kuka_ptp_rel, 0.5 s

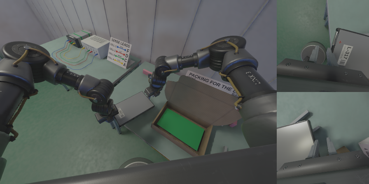R joints 91 22 -115 97 -59 -11 -41, 548 -155 102, 17 7 -98, 42 -91 1, 26. L joints 93 9 -121 120 -68 -19 45, 415 126 100, 15 7 -99, 44 -90 0, 27. Torso joints 856. Camera 127 -11 696, 62 -8 -78, -13 -99 0

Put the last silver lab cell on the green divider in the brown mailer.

R: PTP_REL {A1 -2.50, A2 -0.49, A3 -0.72, A4 19.74, A5 -7.20, A6 -13.60, A7 36.92}
R: GRIP(31.6)
L: PTP_REL {A1 -1.21, A2 4.86, A3 -2.12, A4 3.76, A5 3.83, A6 -5.05, A7 -20.53}
L: GRIP(31.6)
SET_torso({t1 10.0})
